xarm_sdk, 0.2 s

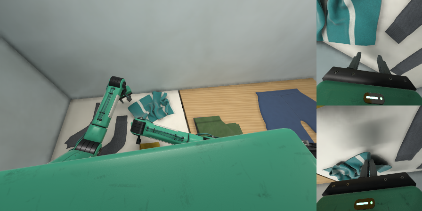R 455 54 859, 46 -2 -89, 3 100 0, 4. L 638 151 906, 14 -1 -99, -38 92 -6, 50. Base. Camera 123 -9 1610, 52 -8 -85, -14 -99 0
right.set_servo_cartesian([454.6, 54.0, 859.2, -179.8, 27.4, 178.4])
right.set_gripper_position(29)
left.set_servo_cartesian([637.6, 151.1, 906.2, -176.3, 7.1, -156.9])
left.set_gripper_position(389)
base.move(0.0, 0.0, 0.0)

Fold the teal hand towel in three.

right.set_servo_cartesian([454.8, 54.2, 859.1, -179.8, 27.4, 178.4])
right.set_gripper_position(44)
left.set_servo_cartesian([636.0, 150.4, 903.1, -176.5, 6.7, -156.7])
base.move(0.2, 0.0, 0.0)
